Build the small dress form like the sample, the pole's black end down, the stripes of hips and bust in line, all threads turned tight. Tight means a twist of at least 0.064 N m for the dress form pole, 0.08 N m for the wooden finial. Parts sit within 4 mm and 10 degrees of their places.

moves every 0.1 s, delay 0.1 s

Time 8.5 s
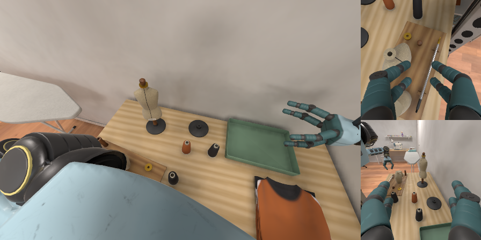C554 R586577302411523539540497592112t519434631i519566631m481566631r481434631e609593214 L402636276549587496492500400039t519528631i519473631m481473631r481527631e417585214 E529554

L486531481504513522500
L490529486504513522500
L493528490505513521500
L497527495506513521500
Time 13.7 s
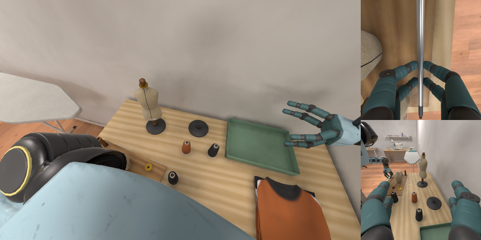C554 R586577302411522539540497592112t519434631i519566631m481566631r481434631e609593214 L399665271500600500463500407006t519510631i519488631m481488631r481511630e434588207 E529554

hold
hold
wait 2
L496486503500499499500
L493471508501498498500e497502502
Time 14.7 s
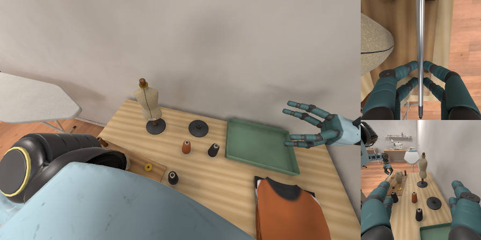C554 R586577302411522539540497592112t519434631i519566631m481566631r481434631e609593214 L397652275504600503466504406006t519510631i519488631m481488631r481511630e434590209 E529554

L522445541509488482500e478513520
L532453544509488480500e480514521
L541461545510487477500
L547469546509486476500
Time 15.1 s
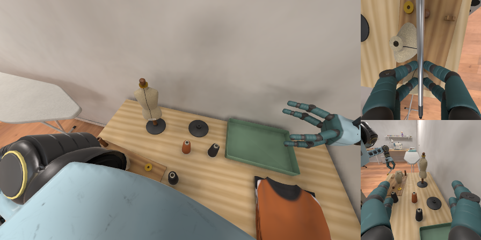C554 R586577302411523539540497592112t519434631i519566631m481566631r481434631e609593214 L404632290522596515481519404006t519510631i519488631m481488631r481511630e427596217 E529554

L552476546509486475500e497516519
L556482545508487475500e501516517
L559487543507488474500
L561491541507488474500
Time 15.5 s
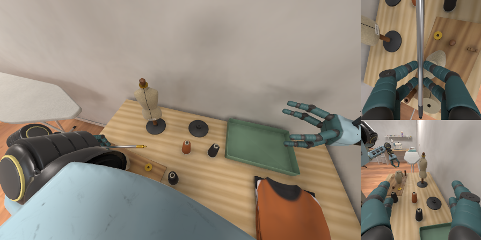C554 R586577302411523539540497592112t519434631i519566631m481566631r481434631e609593214 L421625305543586528502530405006t519510631i519488631m481488631r481511630e427601223 E529554

L563494540506489474500
L564497540505489475500
L565499539505490475500
L566501538504491476500
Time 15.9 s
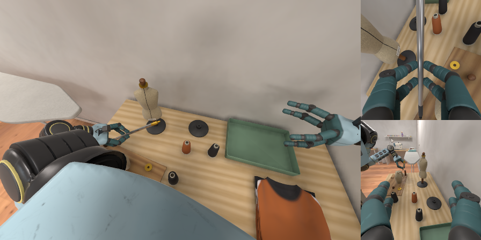C554 R586577302411523539540497592112t519434631i519566631m481566631r481434631e609593214 L441623318560570539522533408006t519510631i519488631m481488631r481511630e435608229 E529554

L567503536504492476500e535514513
L567504535503493477500i500520490e522508508
L567506534503494477500e511504506
L568507533503494477500e505504507
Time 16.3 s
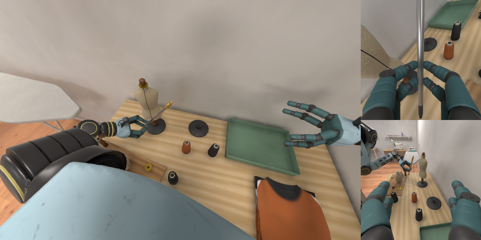C554 R585577302411523539540497592112t519434631i519566631m481566631r481434631e609593214 L462624330571552547538528412006t519510631i519488631m481488631r481511630e443612232 E529554

L568509531502495478500e508506511
L568509530502495478500e511508515
L569510529501496479500e515510519
L570511529501497480500e516510523
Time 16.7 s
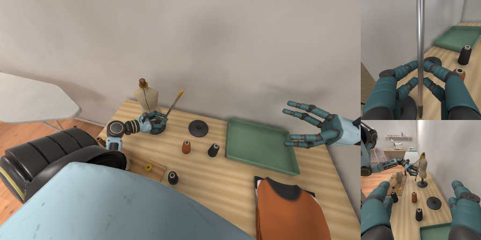C554 R586577302411523539540497592112t519434631i519566631m481566631r481434631e609593214 L481626340578535552547521415006t519510631i519488631m481488631r481511630e445614235 E529554

L570512528501497481500e518510527
L570512527501498481500e518510530
L570513526501498482500e522509533
L569514524501499483500e528507534
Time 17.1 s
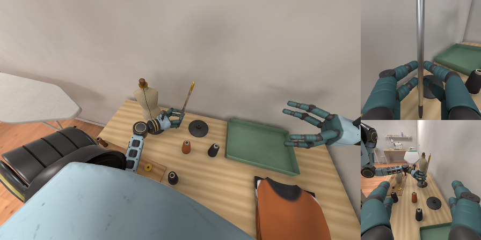C554 R585577302411523539540497592112t519434631i519566631m481566631r481434631e609593214 L503629349582516555554511416006t519510631i519488631m481488631r481511630e450617243 E529554

L563514521500499486500e526505534
L554514518500499489500e524503531
L539516513500500493500
L524516509500500496500
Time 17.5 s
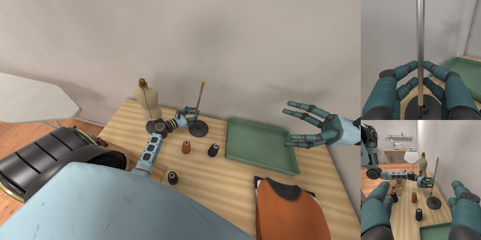C555 R585577302411523539540497592112t519434631i519566631m481566631r481434631e609593213 L523633357583501556556503417006t519510631i519488631m481488631r481511630e457619253 E529554

L512513505
hold
hold
hold
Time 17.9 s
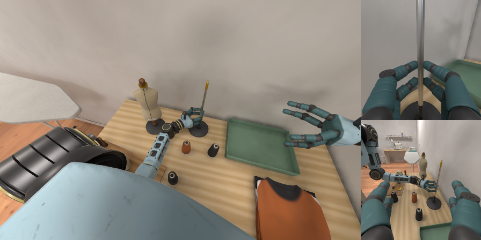C555 R585577301411522539540497592112t519434631i519566631m481566631r481434631e609593213 L529637360583498556556501417006t519510631i519488631m481488631r481511630e461619258 E529554

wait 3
L499499499
L498499499
hold
L498499499
hold
hold
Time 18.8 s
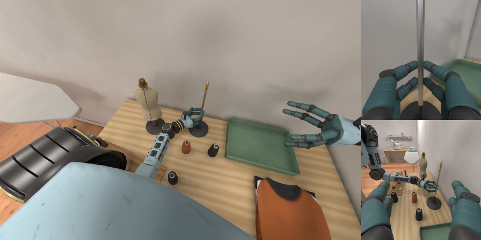C555 R585577301411522539540497592112t519434631i519566631m481566631r481434631e609593213 L529638360583499556556501417006t519510631i519488631m481488631r481511630e461619258 E529554

L499500500
L499501500
L500502500
L500502500
L501503501
L501504501
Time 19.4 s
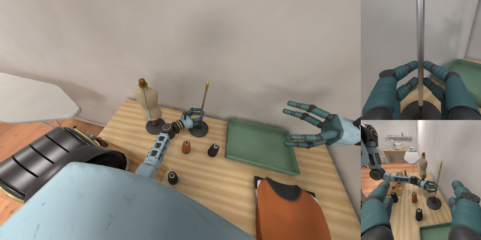C555 R585577301411522539540497592112t519434631i519566631m481566631r481434631e609593213 L530638360583499556556501417006t519510631i519488631m481488631r481511630e461619259 E529554

L501505501
L500505500
L500504500
L499504500499499501500
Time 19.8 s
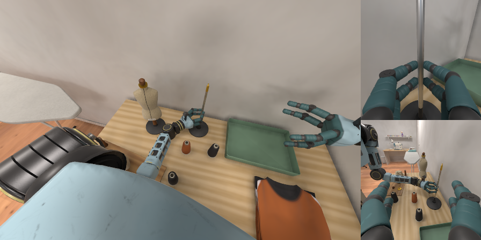C554 R585577301411522539540497592112t519434631i519566631m481566631r481434631e609593214 L530640360583498556556501417006t519510631i519488631m481488631r481511630e462619260 E529554

L499504500
L499504500
L499503500
hold
